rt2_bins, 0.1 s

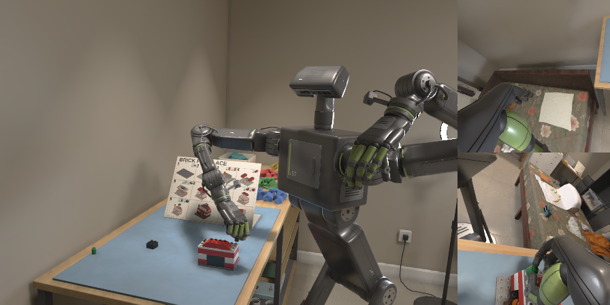R 293 -94 895, 0 0 -100, -25 97 0, 4, tips 17 33 106, 19 59 108, 7 45 63, -10 42 56, -22 42 51. L 276 404 1228, 0 0 -100, -100 0 0, 96, tips 15 12 123, 21 -106 124, 4 -106 125, -13 -107 122, -28 -104 102. Base. Camera 909 902 1410, -49 -85 -18, -87 50 3

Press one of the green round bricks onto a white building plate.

0 128 128 127 128 128 128 255 128 128 128 128 128 128 128 128 128 128 128 128 128 128 128 128 128 128 128 128 128 0 128 128 128 128 128 128 128 128 128 128 128 128 128 128 128 128 128 128
